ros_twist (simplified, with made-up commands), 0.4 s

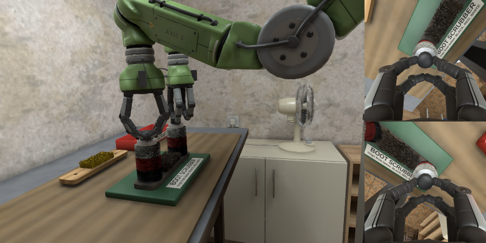R 404 -65 147, 0 0 -100, 62 -79 0, 22, tips 19 -19 147, 18 19 147, -18 6 142, -18 -5 142. L 408 141 147, 0 0 -100, -86 -50 0, 21, tips 19 18 146, 18 -19 146, -18 -5 141, -18 5 141. Base. Camera 151 604 267, 34 -92 -18, -94 -34 -6

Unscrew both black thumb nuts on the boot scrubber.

right_twist: {linear: {x: 0.000, y: 0.000, z: 0.000}, angular: {x: 0.00, y: 0.01, z: -0.04}}
right_gripper: {position: 0.024}
right_thumb: {thumb_x: 0.000, thumb_y: -0.040, thumb_z: 0.015}
right_index: {index_x: -0.003, index_y: 0.056, index_z: 0.023}
right_middle: {middle_x: 0.000, middle_y: 0.019, middle_z: 0.008}
right_ring: {ring_x: 0.000, ring_y: -0.020, ring_z: 0.008}
left_twist: {linear: {x: -0.001, y: 0.003, z: 0.000}, angular: {x: 0.00, y: 0.01, z: -0.06}}
left_gripper: {position: 0.023}
left_thumb: {thumb_x: -0.001, thumb_y: 0.068, thumb_z: 0.033}
left_index: {index_x: 0.000, index_y: -0.095, index_z: 0.053}
left_middle: {middle_x: 0.000, middle_y: -0.055, middle_z: 0.031}
left_ring: {ring_x: 0.000, ring_y: 0.055, ring_z: 0.033}
cmd_vel: {linear: {x: 0.000, y: 0.000}, angular: {z: 0.000}}
